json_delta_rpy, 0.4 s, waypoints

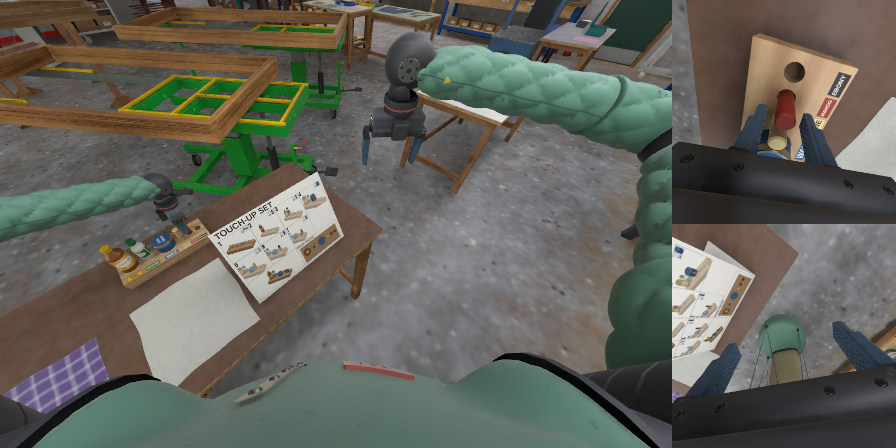R 622 -160 1289, 0 0 -100, 0 -100 0, 110. L 711 587 920, -9 9 -99, -72 -70 0, 40. Base. Head -3 52. Camera 140 -1 1640, 61 -3 -79, -5 -100 0

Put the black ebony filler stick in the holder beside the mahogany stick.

{"right": {"position": {"x": -1.1, "y": 0.0, "z": 0.5}, "rotation": {"roll": 0.0, "pitch": -0.1, "yaw": 0.0}}, "left": {"position": {"x": 8.0, "y": -40.4, "z": 60.0}, "rotation": {"roll": 0.2, "pitch": 0.0, "yaw": 0.0}, "grip": 0.42}, "base": {"forward": 0.1, "left": -0.1, "turn_left": -0.1}}
